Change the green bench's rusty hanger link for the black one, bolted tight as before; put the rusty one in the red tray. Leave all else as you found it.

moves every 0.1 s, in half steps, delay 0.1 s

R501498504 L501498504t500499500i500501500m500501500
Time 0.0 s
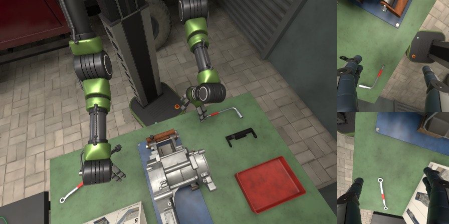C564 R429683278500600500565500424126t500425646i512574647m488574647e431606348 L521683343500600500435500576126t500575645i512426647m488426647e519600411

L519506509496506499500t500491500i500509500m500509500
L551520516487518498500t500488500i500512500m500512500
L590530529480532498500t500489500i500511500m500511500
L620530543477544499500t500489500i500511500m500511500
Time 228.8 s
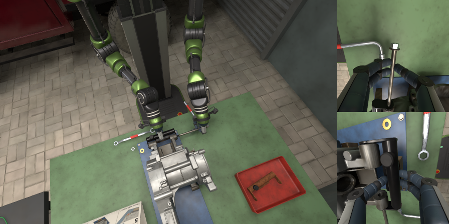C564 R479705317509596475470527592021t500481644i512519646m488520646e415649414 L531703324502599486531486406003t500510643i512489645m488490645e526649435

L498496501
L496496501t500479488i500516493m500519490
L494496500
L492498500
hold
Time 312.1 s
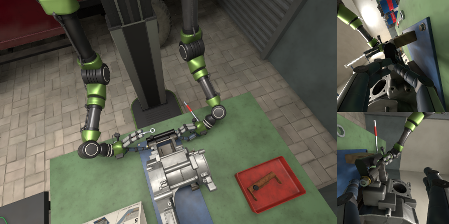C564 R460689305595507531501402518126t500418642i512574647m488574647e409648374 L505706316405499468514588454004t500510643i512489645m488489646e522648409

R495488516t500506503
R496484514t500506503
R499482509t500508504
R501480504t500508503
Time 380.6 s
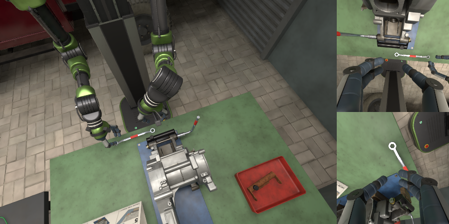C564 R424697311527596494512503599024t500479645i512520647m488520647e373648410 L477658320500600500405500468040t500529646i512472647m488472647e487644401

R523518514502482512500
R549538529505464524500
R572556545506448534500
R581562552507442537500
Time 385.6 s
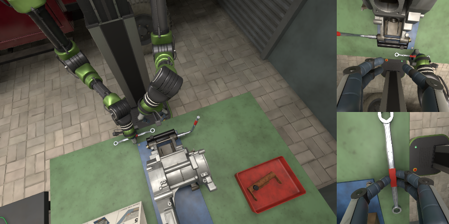C564 R441722322498600505468495595009t500488644i512513645m488513646e378649398 L477658320500600500405500468040t500529646i512472647m488472647e487644401

R498484501
R498486501
hold
hold
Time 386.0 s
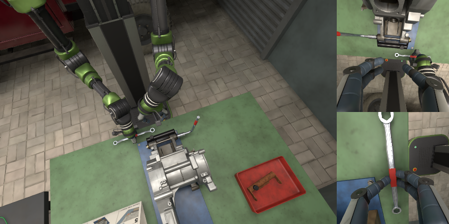C564 R441720322498600505468495595009t500488644i512513645m488513646e378649398 L477658320500600500405500468040t500529646i512472647m488472647e487644401

hold
R501498502
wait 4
R501490502510502499500
R500482500521506500500
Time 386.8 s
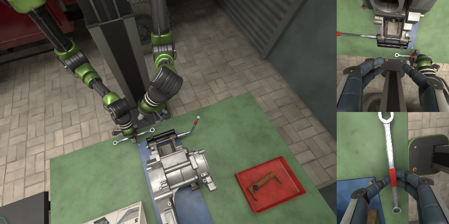C564 R441720322498600505468495595009t500488644i512513645m488513646e378649398 L477658320500600500405500468040t500529646i512472647m488472647e487644401

R499474498534510500500
R499470498540514500500
R497468499543514497500
R496466501547514496500
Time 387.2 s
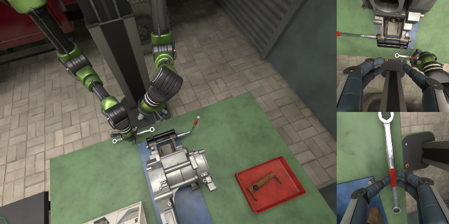C564 R441716322499597523474477594009t500488644i512513645m488513646e382649393 L477658320500600500405500468040t500529646i512472647m488472647e487644401

R494468502546512492500
R492470502547512490500
R493472504546512488500
R491474505546512486500
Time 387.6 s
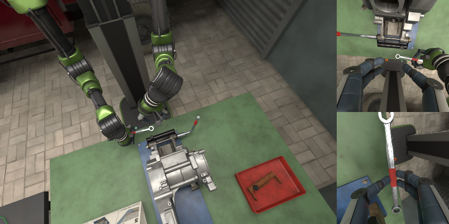C564 R440711322506588548479454586009t500488644i512513645m488513646e387648385 L477658320500600500405500468040t500529646i512472647m488472647e487644401

R491476505543512485500
R491478505543514483500
R490480503542516481500
R490480503542516481500
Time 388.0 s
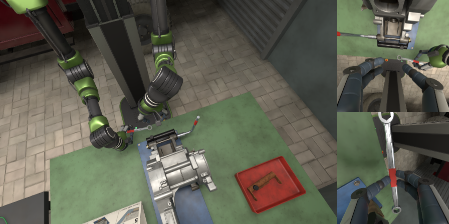C564 R439707324518572568480435574009t500488644i512513645m488513646e389647378 L477658320500600500405500468040t500529646i512472647m488472647e487644401

R490482501540518481500
R492482500541518483500
R492484500541522483500
R491484499540524486500
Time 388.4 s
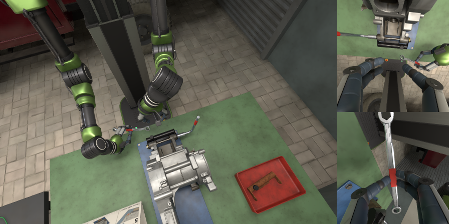C564 R438704324532551580479422558009t500488644i512513645m488513646e389645371 L477658320500600500405500468040t500529646i512472647m488472647e487644401

R491484499538526488500
R491484497539526490500
R492484496537528491500
R494484495537530493500
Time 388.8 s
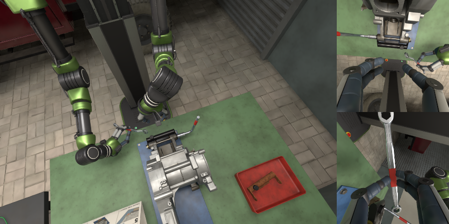C564 R437701323547529583481411542009t500488644i512513645m488513646e387644366 L477658320500600500405500468040t500529646i512472647m488472647e487644401

R496482495537532497500
R499482496535532500500
R501480496536532501500
R503480497535532504500
